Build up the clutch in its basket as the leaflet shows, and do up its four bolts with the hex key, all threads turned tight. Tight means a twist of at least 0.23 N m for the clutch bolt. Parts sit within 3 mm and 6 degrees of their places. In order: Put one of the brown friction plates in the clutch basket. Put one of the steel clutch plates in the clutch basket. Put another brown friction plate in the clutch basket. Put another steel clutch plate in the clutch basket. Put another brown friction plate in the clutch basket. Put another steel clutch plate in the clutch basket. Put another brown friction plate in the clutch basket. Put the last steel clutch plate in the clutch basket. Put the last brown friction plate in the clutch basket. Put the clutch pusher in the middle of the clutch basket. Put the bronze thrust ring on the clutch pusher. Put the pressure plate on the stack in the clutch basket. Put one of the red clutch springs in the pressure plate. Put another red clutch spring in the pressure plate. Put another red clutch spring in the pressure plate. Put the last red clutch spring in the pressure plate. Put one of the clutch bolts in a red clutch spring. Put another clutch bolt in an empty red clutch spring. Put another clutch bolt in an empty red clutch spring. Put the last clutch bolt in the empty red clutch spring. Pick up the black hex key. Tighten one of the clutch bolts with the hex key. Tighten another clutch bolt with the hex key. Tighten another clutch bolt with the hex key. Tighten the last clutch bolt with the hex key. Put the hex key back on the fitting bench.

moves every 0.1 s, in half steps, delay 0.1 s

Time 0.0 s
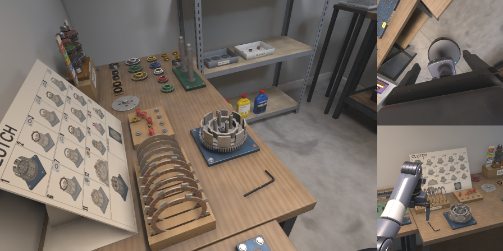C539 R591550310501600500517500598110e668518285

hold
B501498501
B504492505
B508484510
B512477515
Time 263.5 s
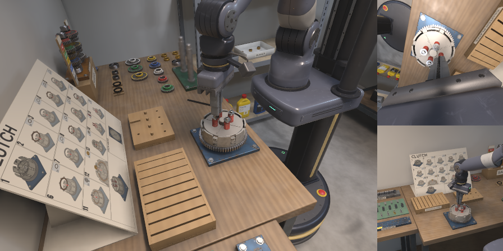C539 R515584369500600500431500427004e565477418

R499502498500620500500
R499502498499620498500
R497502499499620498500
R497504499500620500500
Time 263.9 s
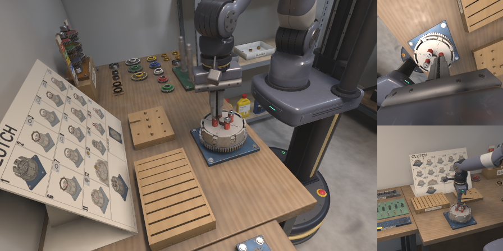C539 R515584368500600500400500507004e565477418

R496504500500620500500
R497504502499620498500
R497504502499620498500
R498504504500620500500
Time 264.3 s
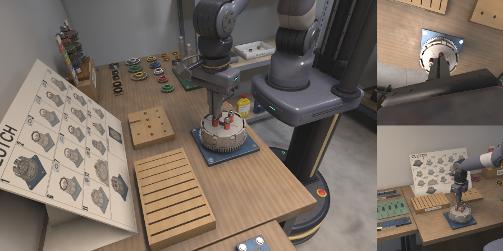C539 R514584368500600500443500582004e565478418

R498504504500618500500
R498504504499618498500
R499504506499620498500
R499504506500622500500
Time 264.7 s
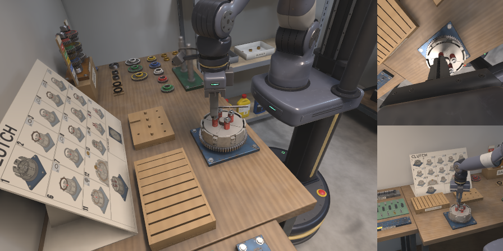C539 R514584369500600500527500596004e564478418

R502504506500620500500
R502504506499618498500
R503504505499618498500
R503504505499620498500
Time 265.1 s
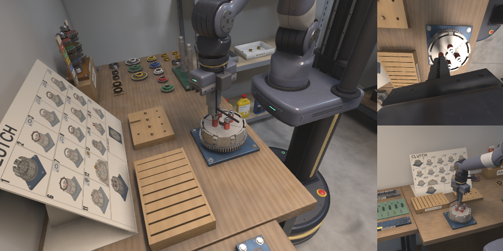C539 R514584370500600500591500541004e565477418

R505504504500620500500
R504504502499620498500
R504504502499614498500
R504504502499572498500
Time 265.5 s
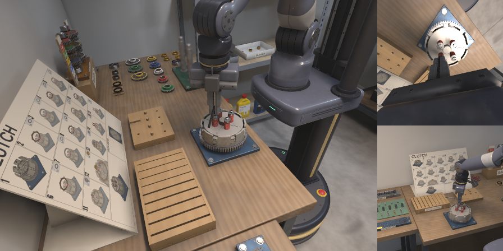C539 R514584370500600499590500457004e565477419

R501504502500526500500
R501504502
hold
R501500502500494500500
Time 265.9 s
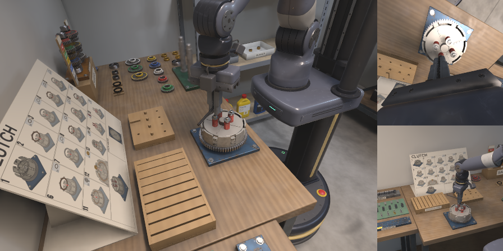C539 R514584370500600500585500447004e565477419

R501484502500460500500
R500468500500422500500
R503474501500398500500
R507490500501386502500
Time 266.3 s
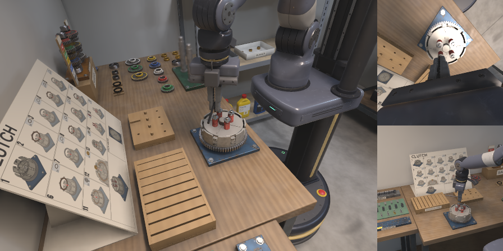C539 R514580370500600500600500493004e567476420

R506500501501380502500
R503502501500380500500
R501502502500380500500
R499500503500380500500
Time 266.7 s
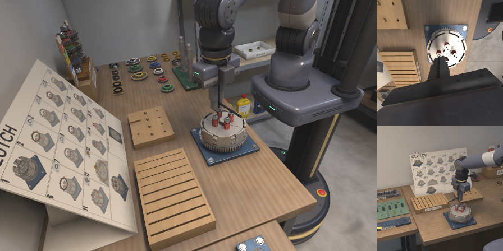C539 R515580370500600500567500574004e567476420

R499500503500380500500
R501502502500380500500
R501502502501380502500
R501502502501380502500
